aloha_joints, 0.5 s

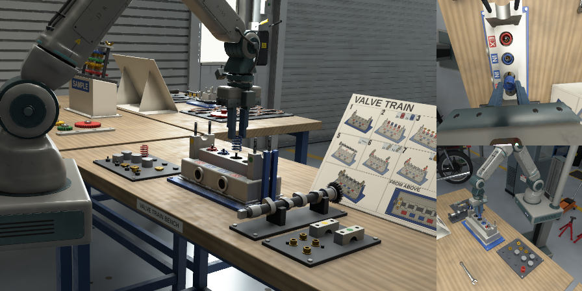R joints -1 30 18 98 -11 53 -86, 563 131 984, 0 0 -100, 94 33 0, 25. Torso joints 528. Base. Camera 50 -1123 1244, 34 92 -21, 94 -34 4
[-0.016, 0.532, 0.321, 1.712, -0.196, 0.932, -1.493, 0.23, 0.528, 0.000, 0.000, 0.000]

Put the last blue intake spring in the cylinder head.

[-0.027, 0.588, 0.306, 1.742, -0.221, 0.848, -1.474, 0.00, 0.528, 0.000, 0.000, 0.000]
